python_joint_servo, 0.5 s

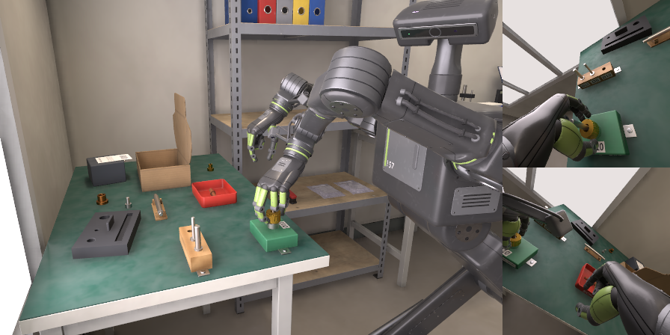R joints 112 76 -91 135 -99 76 -129, 386 -249 142, -1 1 -100, 98 19 0, 15, tips 15 26 124, 15 69 125, 6 43 74, -10 40 66, -22 39 59. L joints 117 1 -110 109 85 -91 137, 404 -20 66, 0 1 -100, -84 -55 0, 41, tips 15 -19 124, 24 -75 125, 6 -75 125, -10 -41 66, -21 -39 59. Torso joints 305. Base. Camera 574 732 417, -15 -94 -29, -99 16 0
right.servo_j([1.960, 1.328, -1.590, 2.355, -1.735, 1.331, -2.258])
right.gripper.move(0.015)
right.move_thumb(0.015, 0.026, 0.124)
right.move_index(0.015, 0.069, 0.125)
right.move_middle(0.006, 0.043, 0.074)
right.move_ring(-0.010, 0.040, 0.066)
right.move_little(-0.022, 0.039, 0.059)
left.servo_j([2.038, 0.014, -1.919, 1.897, 1.475, -1.593, 2.393])
left.gripper.move(0.041)
left.move_thumb(0.015, -0.019, 0.124)
left.move_index(0.024, -0.075, 0.125)
left.move_middle(0.006, -0.075, 0.125)
left.move_ring(-0.010, -0.041, 0.066)
left.move_little(-0.021, -0.039, 0.059)
torso.move(0.305)
base.move(0.000, 0.000, 0.000)

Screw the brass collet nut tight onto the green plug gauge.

right.servo_j([1.960, 1.328, -1.590, 2.356, -1.736, 1.332, -2.257])
right.move_thumb(0.015, 0.025, 0.124)
right.move_middle(0.006, 0.044, 0.073)
left.servo_j([2.042, 0.030, -1.916, 1.928, 1.449, -1.575, 2.371])
left.gripper.move(0.011)
left.move_thumb(0.018, -0.057, 0.112)
left.move_index(0.022, -0.054, 0.121)
left.move_middle(0.005, -0.055, 0.119)
left.move_ring(-0.010, -0.041, 0.063)
left.move_little(-0.021, -0.039, 0.057)
